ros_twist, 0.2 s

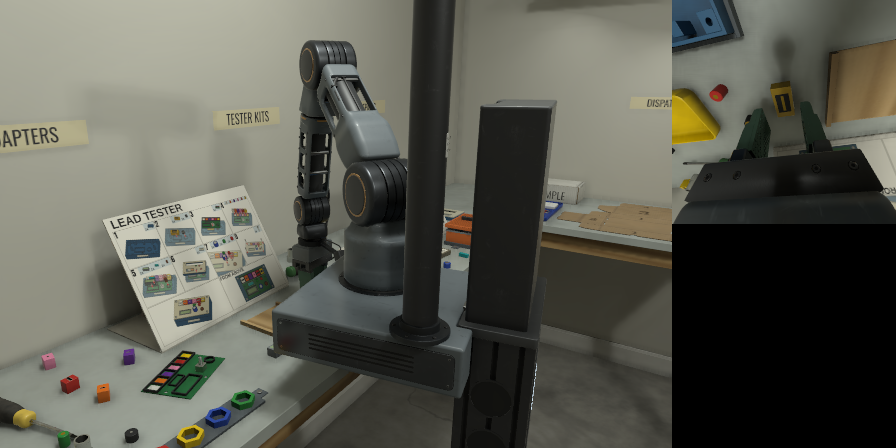R 310 -203 57, 0 0 -100, 19 98 0, 40. Base. Camera -226 821 540, 40 -87 -28, -91 -42 -1

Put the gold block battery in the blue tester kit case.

twist: {linear: {x: -0.004, y: -0.003, z: -0.115}, angular: {x: 0.04, y: 0.02, z: -0.04}}
gripper: {position: 0.040}
cmd_vel: {linear: {x: 0.000, y: 0.000}, angular: {z: 0.00}}
